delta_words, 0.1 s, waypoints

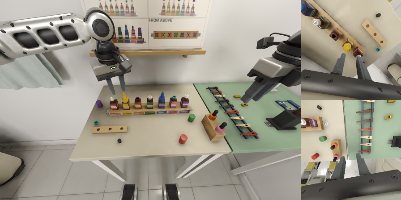R 318 217 228, 0 100 1, 98 0 22, 30. L -128 252 312, -3 100 4, -84 0 -54, 30. Base. Head 0 45. Camera 389, 0 71 71, 100 0 0

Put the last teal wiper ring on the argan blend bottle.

R right 0 L left 76 down 12 near 40 tipnear 1 cw 9 E497499
